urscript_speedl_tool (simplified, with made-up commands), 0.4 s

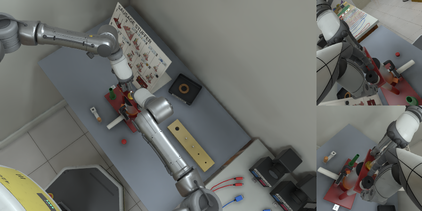R -7 1079 346, 2 100 -1, -56 1 83, 22, tips 14 24 134, 16 78 136, 7 46 78, -11 45 68. L -88 1078 450, -1 100 1, -57 -1 82, 38, tips 14 -23 134, 26 -78 135, 7 -77 136, -11 -44 69. Base. Camera 1340, 6 95 31, 100 -7 0

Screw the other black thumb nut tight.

right: speedl(in_tool([-0.003, 0.001, -0.001, 0.00, -0.02, -1.84]), a=5)
right: rq_move(201)
right: set_thumb([0.000, 0.000, 0.000])
right: set_index([0.000, 0.000, 0.000])
right: set_middle([0.000, 0.000, 0.000])
right: set_ring([0.000, -0.003, 0.002])
left: speedl(in_tool([0.003, -0.001, 0.000, -0.02, 0.02, -1.78]), a=5)
left: rq_move(162)
left: set_thumb([0.000, 0.000, 0.000])
left: set_index([0.000, 0.000, 0.000])
left: set_middle([0.000, 0.000, 0.000])
left: set_ring([0.000, 0.000, 0.000])
set_base([0.000, 0.000, 0.000])
